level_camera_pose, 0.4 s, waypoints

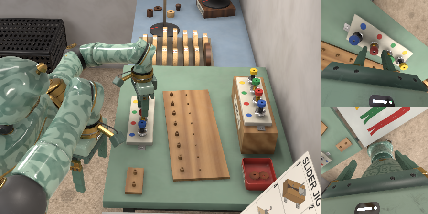R -157 783 780, 0 100 0, -32 0 -95, 110. L -53 936 1212, 0 100 -1, -29 1 96, 42. Base. Camera 1014, 0 61 79, 100 -1 0
R461696445500600500468500405110 L487734553500600499471501596042 B500500500

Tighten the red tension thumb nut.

L491720553
